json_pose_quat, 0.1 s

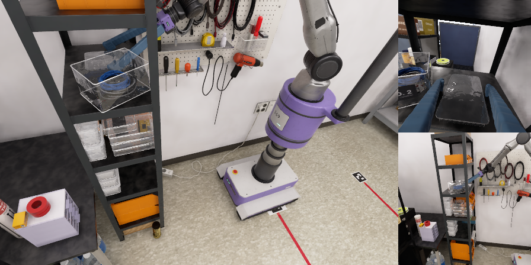R 1007 -252 629, 87 1 -50, 1 -100 0, 177. Camera 1006 697 1119, -31 -62 -72, -93 35 10
{"arm": {"position": [1.007, -0.252, 0.629], "rotation": [0.002, -0.866, -0.005, -0.500], "gripper": 0.177}}

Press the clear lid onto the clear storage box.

{"arm": {"position": [1.008, -0.251, 0.629], "rotation": [-0.001, -0.868, -0.007, -0.497], "gripper": 0.137}}
